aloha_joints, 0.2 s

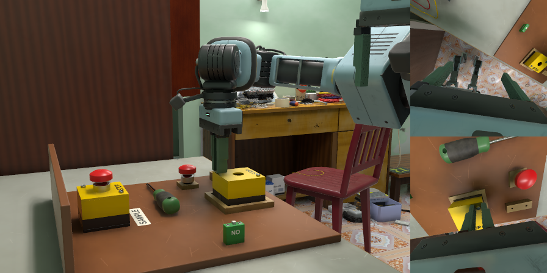R joints -5 93 45 124 96 -94 53, 387 -426 87, 0 0 -100, -28 -96 0, 14. L joints 149 1 -75 94 117 -102 99, 359 -69 275, 0 0 -100, 0 -100 0, 110. Torso joints 300. Base. Camera 936 244 312, -60 -78 -19, -79 61 -1
[2.608, 0.019, -1.312, 1.635, 2.044, -1.783, 1.727, 1.00, -0.085, 1.624, 0.788, 2.167, 1.667, -1.639, 0.919, 0.12, 0.300, 0.000, 0.000, 0.000]

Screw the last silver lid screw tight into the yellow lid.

[2.608, 0.019, -1.312, 1.635, 2.044, -1.783, 1.727, 1.00, -0.070, 1.625, 0.773, 2.167, 1.668, -1.638, 0.437, 0.12, 0.300, 0.000, 0.000, 0.000]
